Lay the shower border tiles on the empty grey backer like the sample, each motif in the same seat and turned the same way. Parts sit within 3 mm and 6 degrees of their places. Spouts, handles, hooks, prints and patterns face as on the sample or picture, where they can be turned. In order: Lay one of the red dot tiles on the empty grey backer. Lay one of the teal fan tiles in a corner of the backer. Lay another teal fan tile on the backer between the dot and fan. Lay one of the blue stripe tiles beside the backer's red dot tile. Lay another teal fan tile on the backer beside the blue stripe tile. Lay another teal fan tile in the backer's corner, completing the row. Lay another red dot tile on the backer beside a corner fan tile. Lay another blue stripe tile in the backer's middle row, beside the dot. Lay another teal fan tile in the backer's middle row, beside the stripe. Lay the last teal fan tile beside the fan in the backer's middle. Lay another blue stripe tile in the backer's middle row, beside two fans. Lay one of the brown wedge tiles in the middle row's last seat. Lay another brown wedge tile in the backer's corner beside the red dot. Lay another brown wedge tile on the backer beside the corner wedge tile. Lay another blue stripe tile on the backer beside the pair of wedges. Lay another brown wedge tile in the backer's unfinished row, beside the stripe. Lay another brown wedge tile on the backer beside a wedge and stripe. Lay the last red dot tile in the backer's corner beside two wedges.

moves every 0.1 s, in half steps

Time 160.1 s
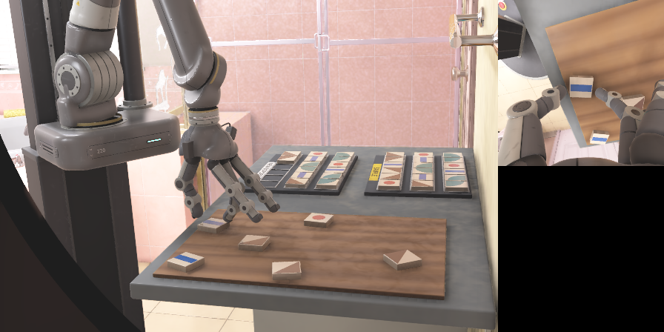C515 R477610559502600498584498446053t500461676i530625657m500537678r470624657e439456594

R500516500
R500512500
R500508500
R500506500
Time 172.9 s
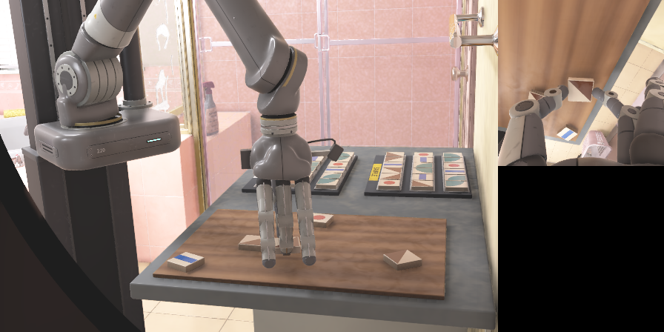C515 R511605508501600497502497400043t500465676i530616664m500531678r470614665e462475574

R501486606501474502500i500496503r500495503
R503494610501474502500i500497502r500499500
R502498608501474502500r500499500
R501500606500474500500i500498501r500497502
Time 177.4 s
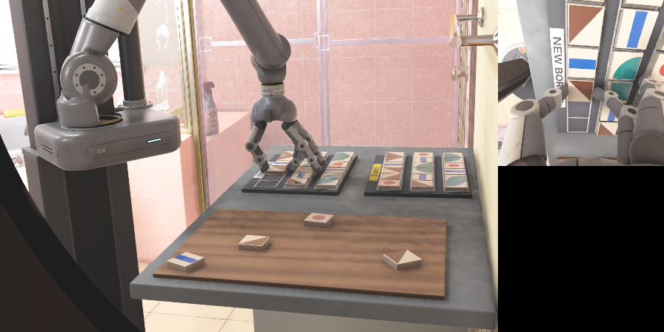C515 R512613652502600499596498474043t500465676i530607671m500531678r470606671e458464627

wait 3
Rt500504499m500495499
Rt500501500m500498500
Rt500499500m500501500
Rt500498500m500502500
Rt500496500m500503500
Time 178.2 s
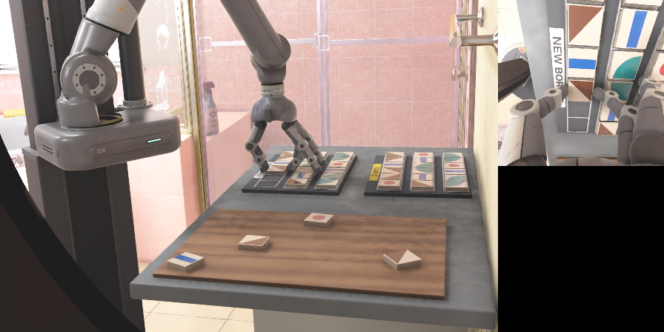C515 R512613652502600499596498474045t500464676i530607671m500532678r470606671e458464627

Rt500496500m500503500
Rt500496500
Rt500497500
Rt500497500
Rt500499500
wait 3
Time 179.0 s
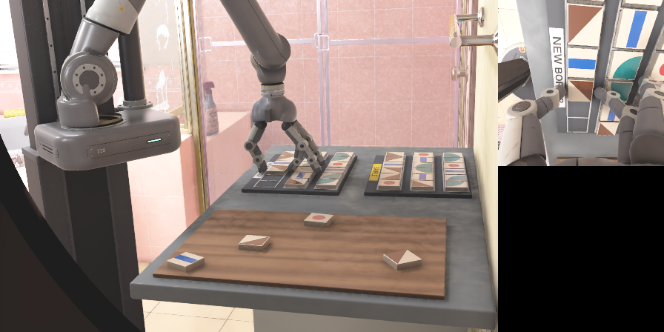C515 R512613652502600499596498474052t500460676i530607671m500535678r470606671e458464627

R498484501
R497468495
R495458471t500501500i500508495m500501500r500509494
R492460444i500513491r500514491
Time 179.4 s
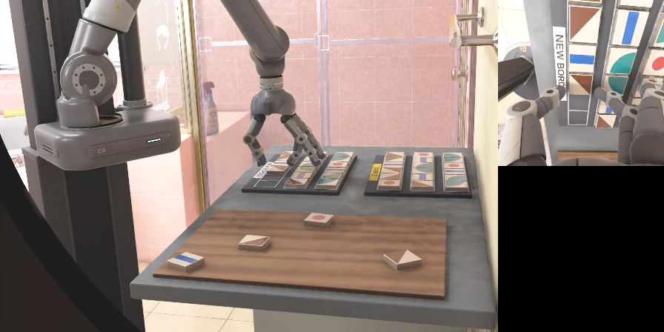C515 R511607650502600499596498474053t500460676i530608670m500535678r470607670e453461625

R489470419t500502500i500512491r500515489
R486482404500502500500i500507494r500511492
R486490400t500501500i500505496r500506494
R487496397r500504497
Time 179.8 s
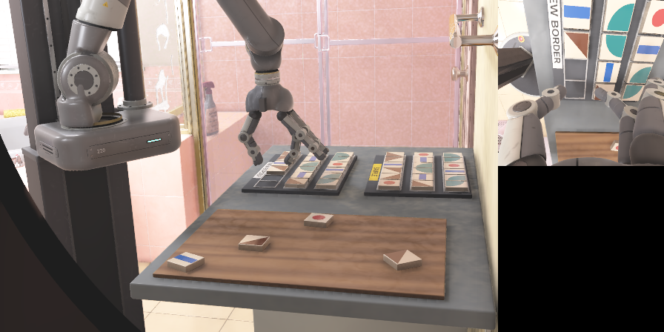C515 R509602630503600500596497473052t500461676i530618663m500536678r470622659e446457616

R486500398498502501500
R486500398i500505496r500502499
R486500398500502500500i500504496
R487500397500502500500
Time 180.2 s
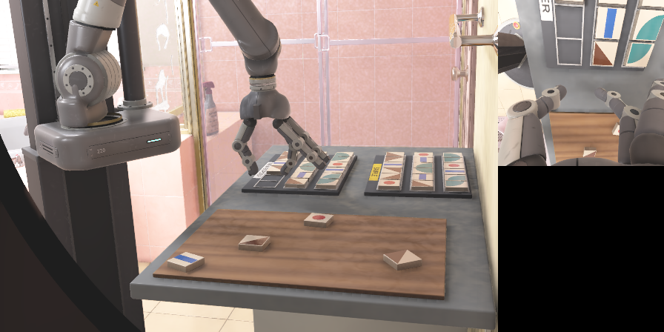C515 R506602610502600500596498472052t500461676i530622659m500536678r470625657e443455609

R487498397498502501500
R486498398498502501500
R486500400
R486500398498502501500
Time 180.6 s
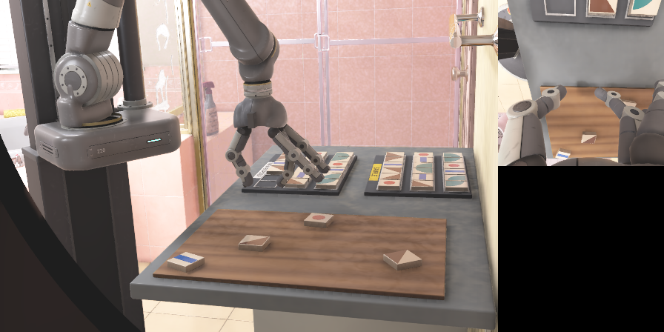C515 R503602585502600500596498471052t500461676i530624657m500536678r470623658e442456602

R486500398498504501500
R486500398
R486500398
R486500398500502500500
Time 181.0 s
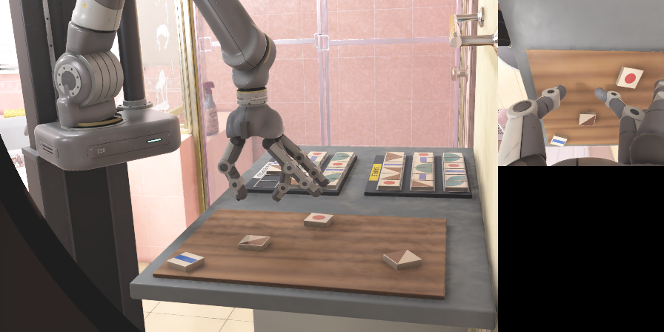C515 R500602562502600500595498469052t500461676i530625657m500536678r470623658e443458594

R486502400
R487506402
R488512408497502499500
R488516421
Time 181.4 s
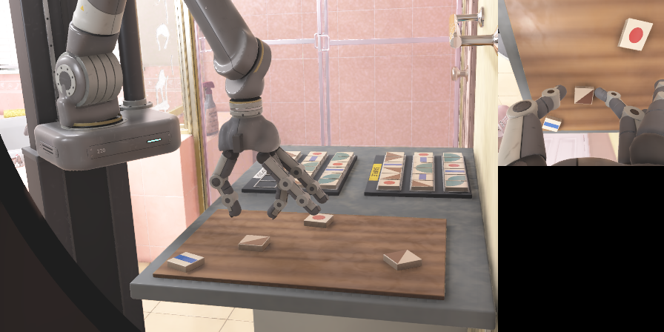C515 R498603543502600500595498468052t500461676i530625657m500536678r470623658e445461584

R493520450
R497522477500502500500
R499514494
hold
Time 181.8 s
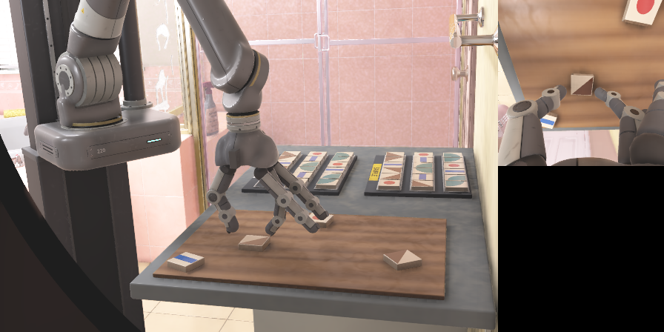C515 R497608533502600500594498467052t500461676i530625657m500536678r470623658e448464578

hold
hold
hold
hold
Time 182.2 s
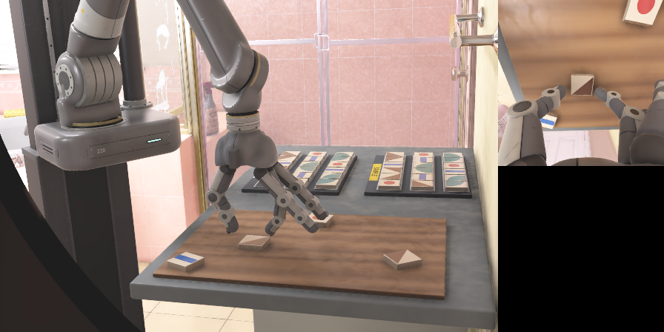C515 R497607533502600500594498467052t500461676i530625657m500536678r470623658e448464578

R502508499
R504518500
R504522500
R502518499
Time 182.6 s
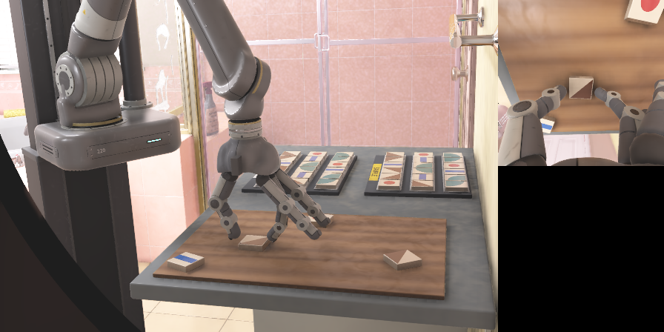C515 R497611533502600500594498467052t500461676i530625657m500536678r470623658e449466577

R500514500
R500510500
R500506500
R498504501
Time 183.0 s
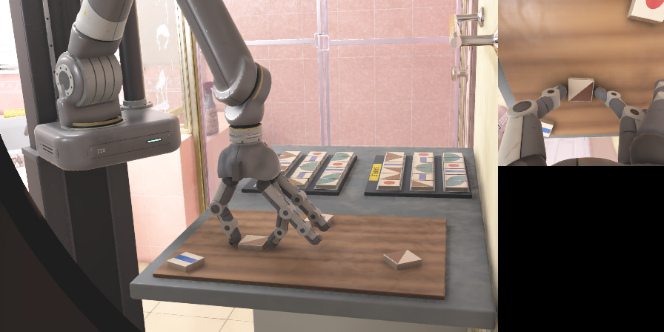C515 R497613533502600500594498467052t500461676i530625657m500536678r470623658e451467576

hold
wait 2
Rt500505500m500494500
hold
Rt500505500m500494500
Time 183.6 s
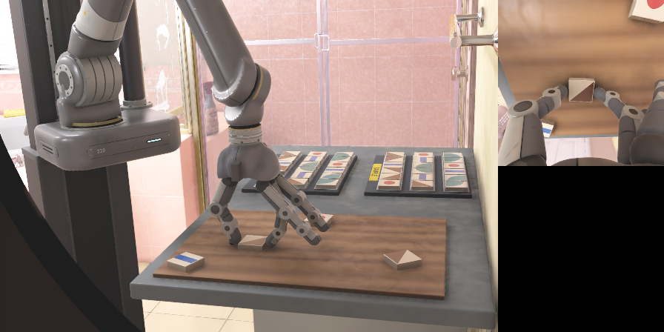C515 R497613533502600500594498467048t500463676i530625657m500534679r470623658e451467576

Rt500505500m500500499
Rt500502500i500499501m500496499r500501499
Rt500504499i500494505m500492498r500498502
R502494499i500493506r500495504
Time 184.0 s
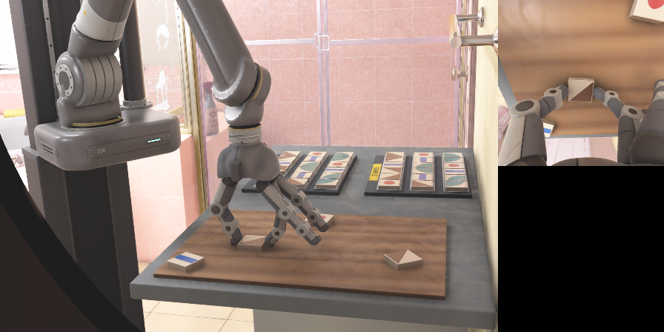C515 R497613533502600500594498467043t500465676i530623658m500532678r470623659e451467576

R500478500t500504499i500492506r500494505
R501464515t500505499i500492506r500495504
R503454538i500492506r500498502
R508458565i500493505
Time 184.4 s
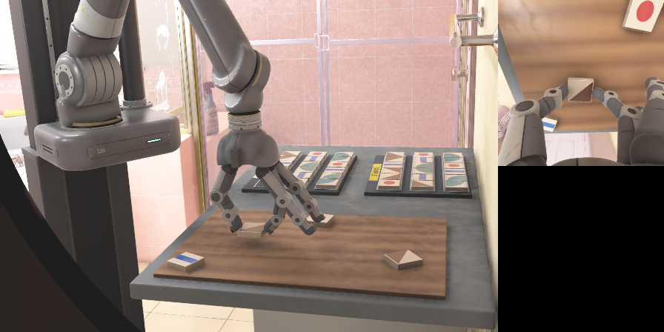C515 R497608536502600500594498467043t500465676i530615665m500531678r470614666e447463581

R510470589500498500500i500493505
R511484599
R512494601500498500500i500496502r500499500
R512498601
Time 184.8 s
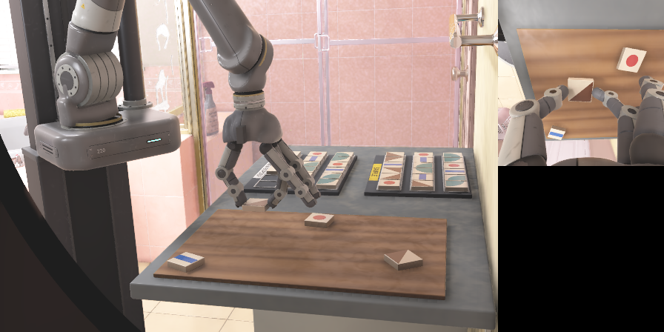C515 R499602555503600499595497468043t500465676i530607670m500531678r470614666e443458592

R510500602501498502500r500498502
R511500604r500494504
R513500603
R512498601502498499500r500498501
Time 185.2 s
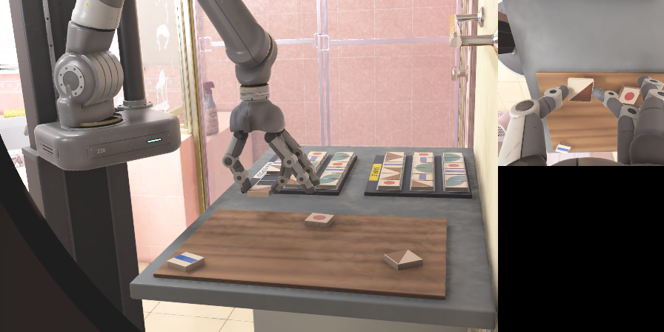C515 R502602580502600499595498469043t500465676i530605671m500531678r470609669e442456601

R510498602r500498501
R510500602500498500500
R513500603
R513500603503498501500r500498501
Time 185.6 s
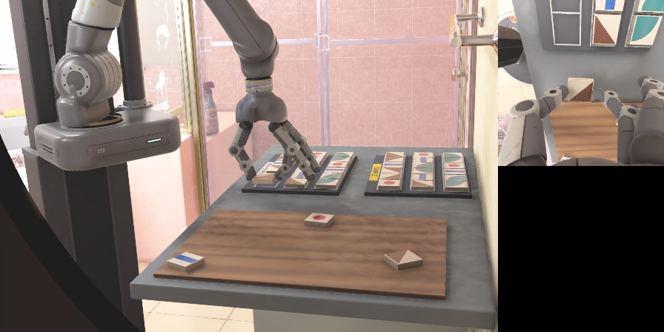C515 R504602603502600498595497470043t500465676i530605671m500531678r470607670e442455608

R510500602
R510502602502498499500e511504537
R512506601
R511510595500498500500
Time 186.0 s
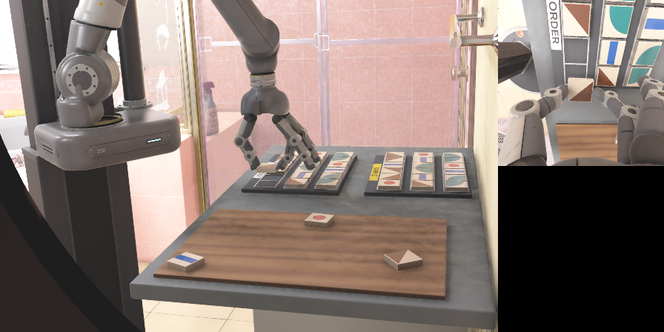C515 R507603626502600499596498471043t500465676i530605671m500531678r470606671e445456616

R508518585500496500500
R507524564
R502526532
R501520511
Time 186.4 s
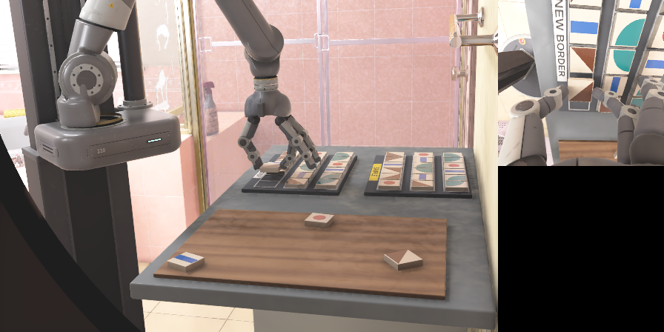C515 R508607639502600498596498473043t500465676i530605671m500531678r470606671e451459621

hold
hold
hold
hold
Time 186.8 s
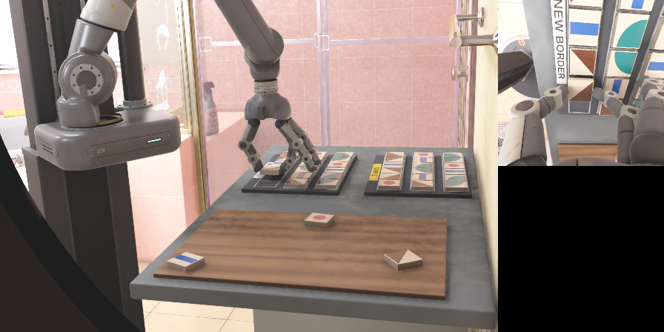C515 R508609640502600499596498473043t500465676i530605671m500531678r470606671e452459622

R499504498
R501506497
R501510497
R500514500
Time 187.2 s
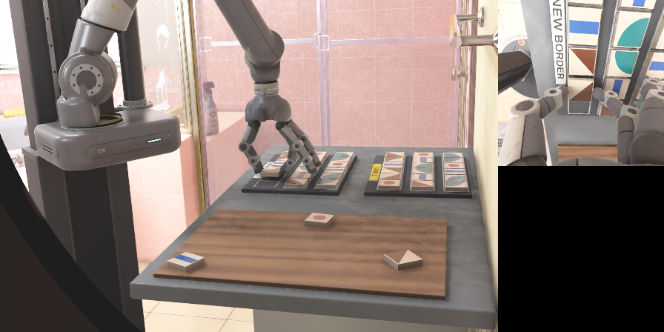C515 R508610640502600499596498473043t500465676i530605670m500531678r470606671e453460622

R500514500500498500500
R500510500
R500506500
R500504500
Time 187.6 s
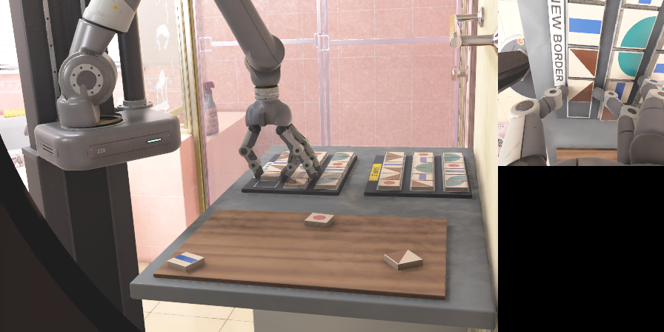C515 R508613640502600499596498474043t500465676i530605670m500531678r470606671e455461622

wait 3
Rt500504499m500495499
Rt500502500m500498500
R500500500t500499500m500501500
Rt500498500m500502500
Rt500496500m500503500
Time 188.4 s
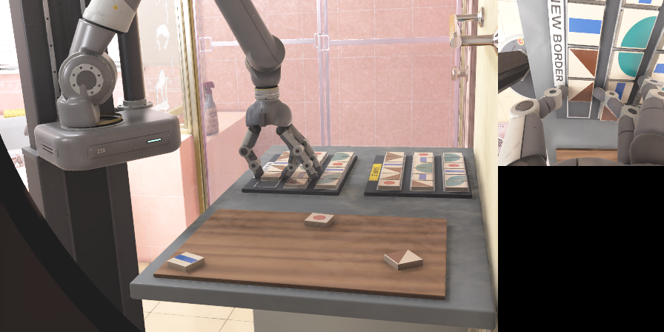C515 R508613640502600499596498474046t500464676i530605670m500533679r470606671e455461622

Rt500495500m500503500
hold
Rt500496500
hold
hold
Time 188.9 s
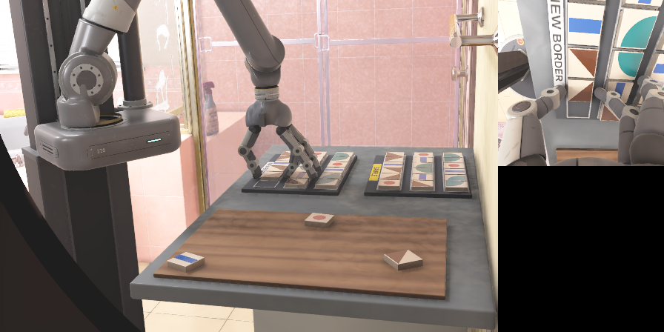C515 R508613640502600499596498474053t500460676i530605670m500536679r470606671e455461622

Rt500498500
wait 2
R498484501
R500470496
R505460473500502500500t500502500i500509495m500501500r500509495
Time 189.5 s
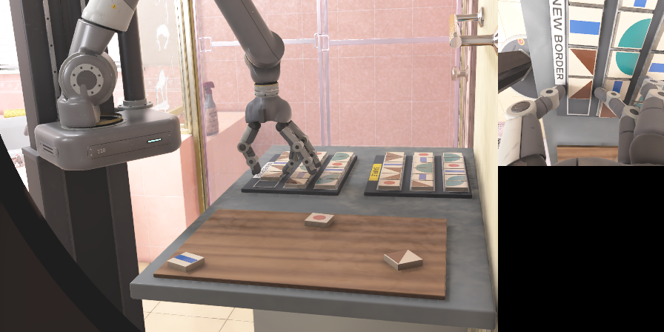C515 R508610640502600499596498474054t500459676i530605670m500536679r470606671e453460621

R514458446i500512492r500514491
R520468423500504500500i500514490r500514490
R522482409500506500500t500502500i500511492r500507494
R524492404500506500500i500508494r500505496
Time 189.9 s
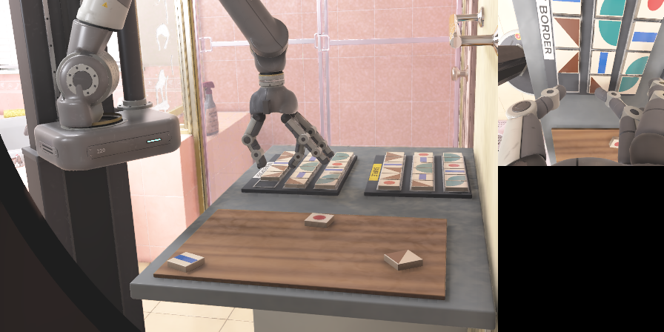C515 R512603624502600499596497471053t500460676i530620661m500536679r470620661e448457615

R526496403500506500500r500504496
R526498403500506500500r500504496
R525500401500506500500i500500499
R523500402498506501500
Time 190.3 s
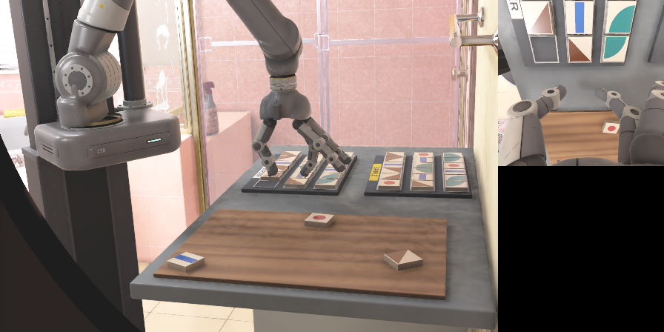C515 R517602605502600500594498467052t500461676i530624658m500536679r470623658e451459607

R523500402498506501500i500502498
R524500404500506500500i500503497
R526500403499506498500i500503497
R524504404499506498500i500505496
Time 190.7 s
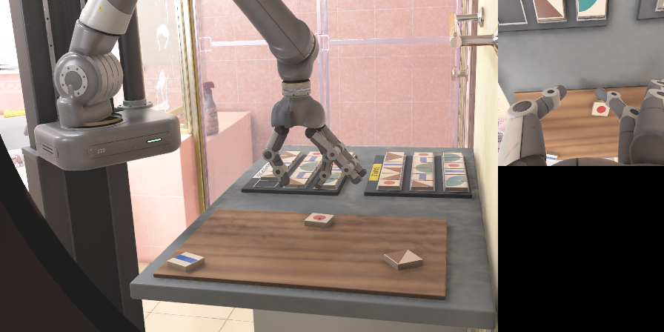C515 R523602584502600500593498463052t500461676i530621660m500536679r470624657e455462599

R525506405i500503497
R522510413498504501500
R518516427498506501500i500505496
R511522454499506498500i500505496
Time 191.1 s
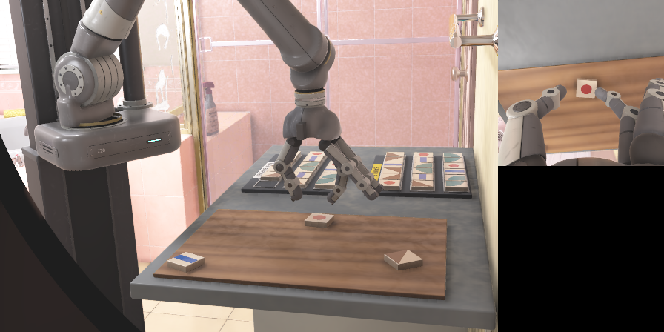C515 R529604562501600499591499459052t500461676i530620661m500536679r470624657e461468590

R505522478
R501512493
R500504500
hold
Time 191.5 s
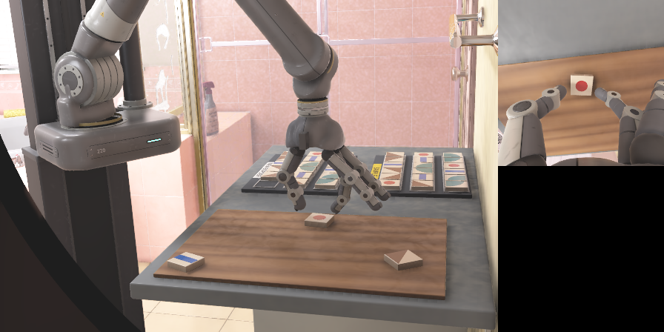C515 R529608559502600499591498458052t500461676i530625657m500536679r470624657e463470588

hold
hold
hold
R502508499
R504518498
